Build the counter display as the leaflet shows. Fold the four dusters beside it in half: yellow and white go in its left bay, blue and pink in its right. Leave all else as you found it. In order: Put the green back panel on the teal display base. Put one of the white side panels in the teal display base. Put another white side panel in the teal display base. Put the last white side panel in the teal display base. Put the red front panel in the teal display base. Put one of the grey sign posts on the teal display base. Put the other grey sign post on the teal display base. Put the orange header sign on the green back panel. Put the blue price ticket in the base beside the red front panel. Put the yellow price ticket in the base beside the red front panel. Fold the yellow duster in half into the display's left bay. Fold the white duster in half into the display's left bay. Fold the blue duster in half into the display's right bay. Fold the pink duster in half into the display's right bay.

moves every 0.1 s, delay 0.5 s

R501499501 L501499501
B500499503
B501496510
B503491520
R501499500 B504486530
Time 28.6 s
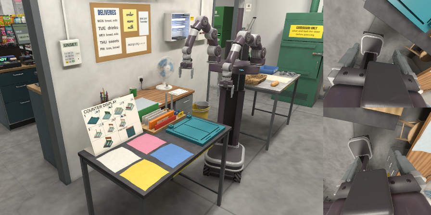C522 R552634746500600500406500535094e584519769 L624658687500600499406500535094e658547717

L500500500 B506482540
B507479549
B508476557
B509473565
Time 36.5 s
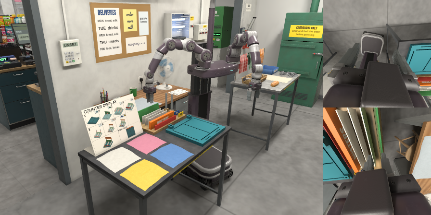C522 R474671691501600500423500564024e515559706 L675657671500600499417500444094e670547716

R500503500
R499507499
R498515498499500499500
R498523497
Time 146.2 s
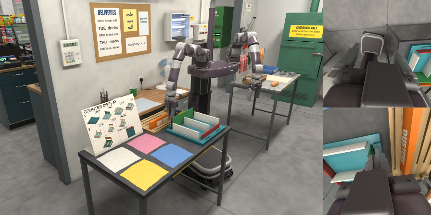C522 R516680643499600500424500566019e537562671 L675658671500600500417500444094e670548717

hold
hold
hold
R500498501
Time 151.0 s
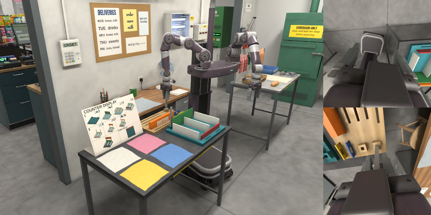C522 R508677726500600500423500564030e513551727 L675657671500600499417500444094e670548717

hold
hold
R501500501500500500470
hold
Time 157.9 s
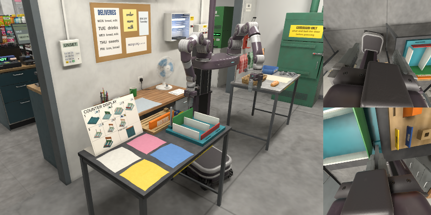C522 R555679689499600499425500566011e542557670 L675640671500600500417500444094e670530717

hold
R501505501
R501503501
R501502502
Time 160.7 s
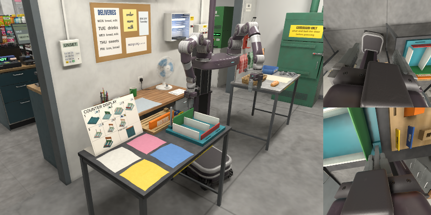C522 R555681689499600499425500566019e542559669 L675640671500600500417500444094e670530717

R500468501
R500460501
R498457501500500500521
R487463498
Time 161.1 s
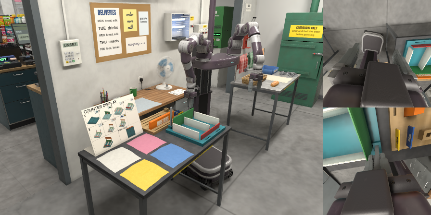C522 R555680689499600499425500566019e542558670 L675640671500600500417500444094e670530717

R473473494
R461486490501500499500
R454496488
R451500487
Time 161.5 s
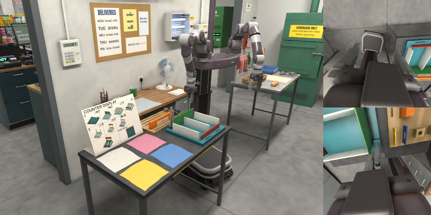C522 R555667689499600499425500566019e543545672 L675640671500600500417500444094e670530717

R452500487
R453499487500499500500
R454500488
R457507488
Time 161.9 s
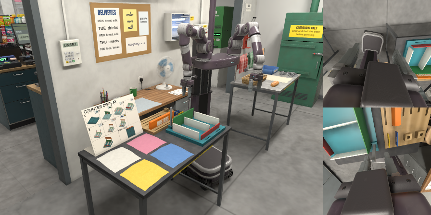C522 R545656686499600499424500566040e539530680 L675640671500600500417500444094e670530717

R461515488
R471525487
R480533488
R485537488
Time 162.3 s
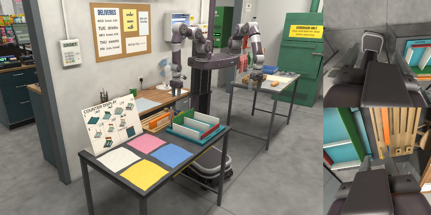C522 R524656681500600500424500565040e531530687 L675640671500600500417500444094e670530717

R486536488
R488532490
R489528492
R493521494
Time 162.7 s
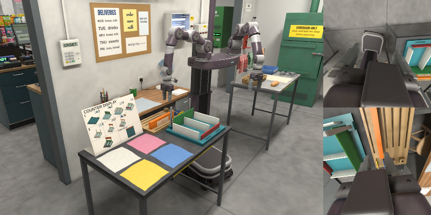C522 R508662675501600500424501565040e525538688 L675640671500600499417500444094e670530717

R496512497
R499505499
hold
hold
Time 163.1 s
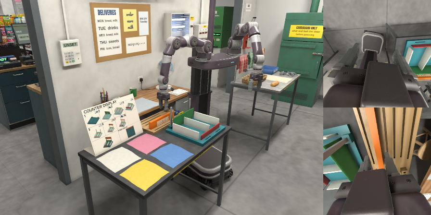C522 R501677669501600500424500565040e521555685 L675640671500600499417500444094e670530717

hold
R500502501
R500506501
R501513501
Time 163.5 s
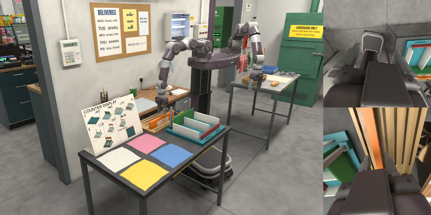C522 R499683667500600500424500565040e521562684 L675640671500600500417500444094e670530717

R500518501
R501524501
R500526501
R501525501
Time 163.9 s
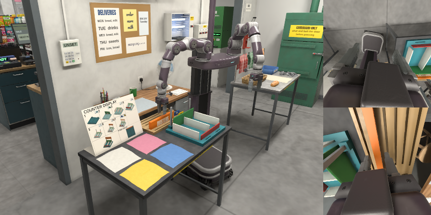C522 R499684667500600500424500565040e521563684 L675640671500600500417500444094e670530717

R500521501
R501515501
R500509501499499501500
hold
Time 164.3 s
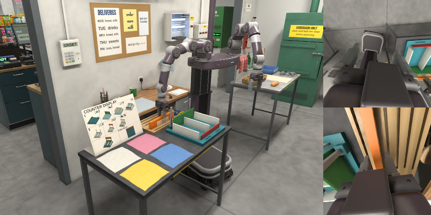C522 R499692667500600500424500565040e521571684 L675640671500600500417500444094e670530717

R500500501
hold
hold
R501499501500500500460
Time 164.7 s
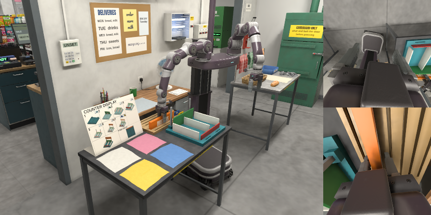C522 R499702667500600500424500565040e522581685 L675640671500600500417500444094e670530717

hold
hold
hold
hold
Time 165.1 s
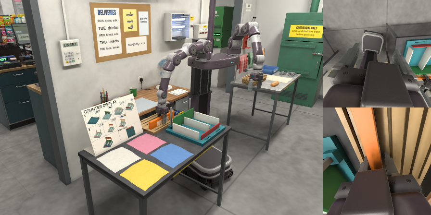C522 R499703667500600499423500564040e522582685 L675640671500600500417500444094e670530717

hold
R500494501
R500487501
R500476501
R501466502
R501456502
R501451502
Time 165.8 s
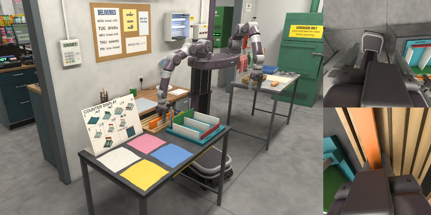C522 R499703667500600499423500564026e522582685 L675640671500600500417500444094e670530717

R501449502
R501449502
R501449502
R501450502
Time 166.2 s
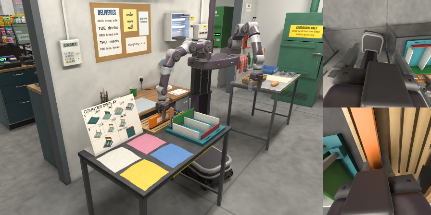C522 R499694667499600499423500564026e521573684 L675640671500600500417500444094e670530717

R503450502
R508453501
R523467501
R538482500500501500500
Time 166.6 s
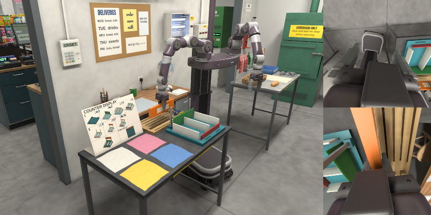C522 R499673667499600499423500564026e522552685 L675640671500600500417500444094e670530717

R547492499
R550496499
R550498499
R547500499500501499500
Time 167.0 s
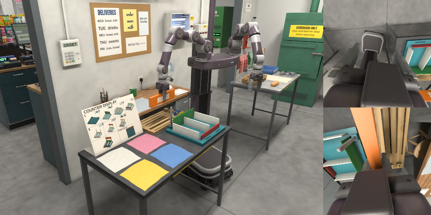C522 R501653668499600499423500564026e527534688 L675640671500600500417500444094e670530717

R536505500
R524511501
R512511501
R505507501
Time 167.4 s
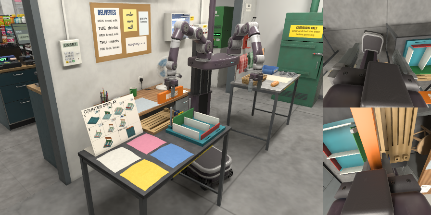C522 R519649667498600499424499565026e536526684 L675640671500600500417500444094e670530717

R502502502
hold
hold
hold
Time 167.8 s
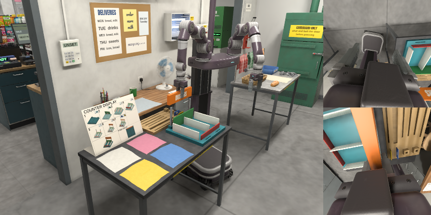C522 R534651666499600500425500566026e544526678 L675640671500600500417500444094e670530717

R500500501
R500502501500499500500
R500502501
R500502502
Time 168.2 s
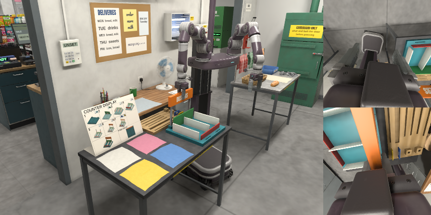C522 R535654666500600500425500566026e544528677 L675640671500600500417500444094e670530717

R501502502
R501503502
R500503501
R500503501
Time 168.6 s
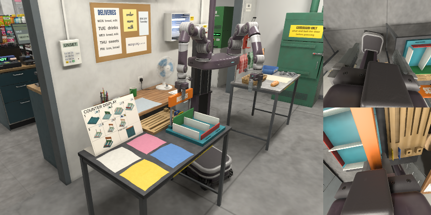C522 R536654666499600500424500565026e544529677 L675640671500600500417500444094e670530717

hold
hold
hold
hold
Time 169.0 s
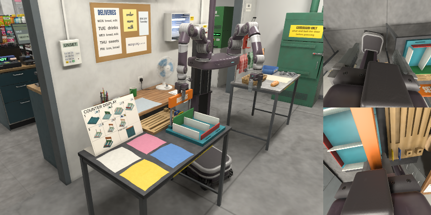C522 R536656666500600500424500565026e543530676 L675640671500600500417500444094e670530717

hold
R500503502
R501506502
R501505502
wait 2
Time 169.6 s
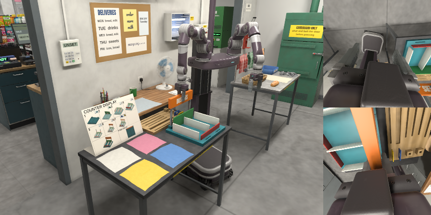C522 R535657666500600500424500565026e543531676 L675640671500600500417500444094e670530717

hold
hold
R500503501
R500506501
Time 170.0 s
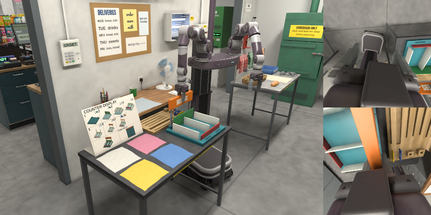C522 R536659666500600500424500565026e542533675 L675640671500600500417500444094e670530717

R500504502
Re502503502 Le500500499
hold
R501498502
hold
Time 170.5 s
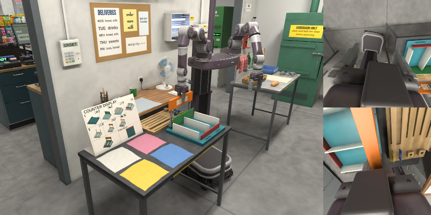C522 R536661666500600500424500565026e542534675 L675640671500600500417500444094e670530717

R500500501
R500503501
R501506501
R501504501
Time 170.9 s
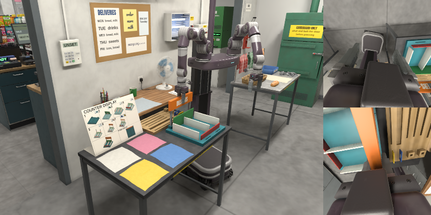C522 R535662666500600500424500565026e542536675 L675640671500600500417500444094e670530717

hold
hold
R500502502
hold
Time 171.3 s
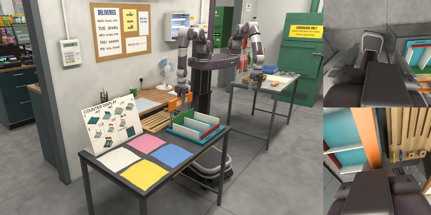C522 R535663666500600500424500565026e542536675 L675640671500600500417500444094e670530717

R501503502e502505502 Le500500499
R501505502
R501507502
R500508502
hold
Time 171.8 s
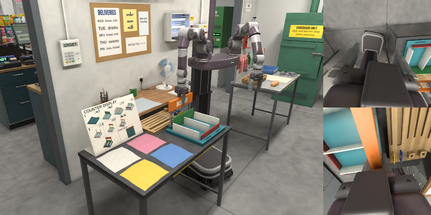C522 R535663666499600499424500565026e542537675 L675640671500600500417500444094e670530717

R501508502
hold
hold
R501506502
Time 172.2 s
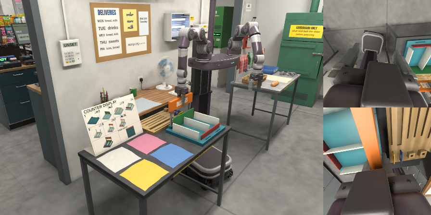C522 R535663666499600500424500565026e543537676 L675640671500600499417500444094e670530717

R501504502
R501501502
R501500502500500500514
hold
R501499502
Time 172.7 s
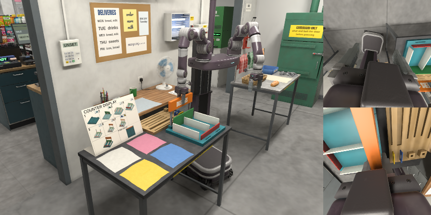C522 R535663666499600499424500565026e543538676 L675640671500600499417500444094e670530717

hold
hold
hold
hold
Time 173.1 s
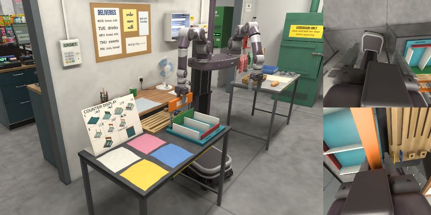C522 R535663666499600499424500565040e543537676 L675640671500600500417500444094e670530717

R500495501
R500488501
R500477502
R500468503500500500477
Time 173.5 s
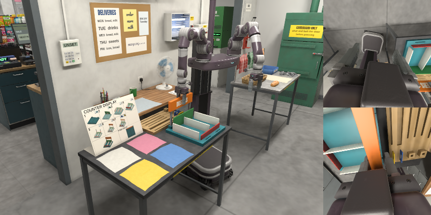C522 R536663666499600499424500565040e543537676 L675640671500600500417500444094e670530717

R499463507
R499462514
R497473529
R495487543
R494496552
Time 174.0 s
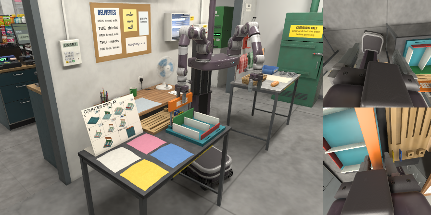C522 R535658666499600499424500565040e544532678 L675640671500600500417500444094e670530717

R496502557
R500504559e484504533 Le500501499
R501505555502497497500
R494510543
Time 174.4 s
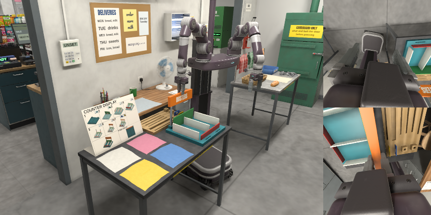C522 R535644672499600499424500565023e546519686 L675640671500600500417500444094e670530717

R495513528
R496508512
hold
hold
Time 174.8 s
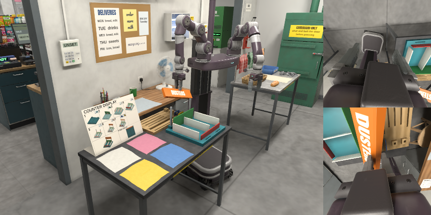C522 R532644693499600499425500566017e538517698 L674640671500600499417500444094e670530717

hold
hold
hold
R500499501
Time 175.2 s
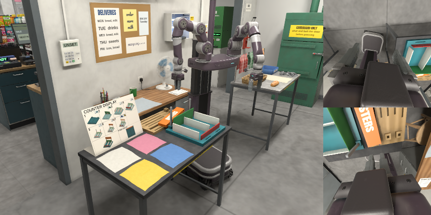C522 R531648706500600499424500565017e535521708 L675640671500600499417500444094e670530717

hold
R500500499500500500540
R499502497500500500540
R496505492501499499540
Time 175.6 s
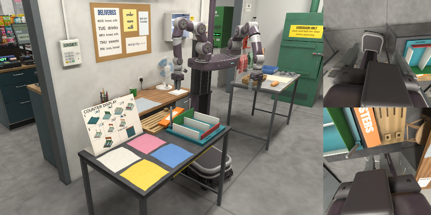C522 R530648706500600500424500565017e535521708 L675640671500600500417500444094e670530717

R493510484502498499540
R489513476503498499537
R486516470504497499500
R485518467506497499500
